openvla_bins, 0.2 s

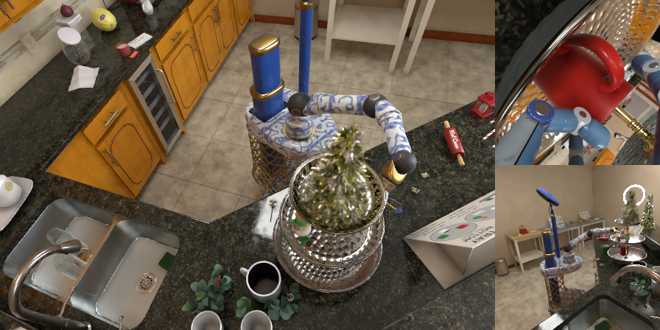R 355 190 1058, -56 79 24, -54 -13 -83, 88, tips 0 20 106, 59 33 149, -60 32 149. Base. Camera 1110, -12 -58 -81

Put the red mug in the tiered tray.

132 122 126 128 128 128 160 128 130 124 128 128 128 128 128 128 128 128 128
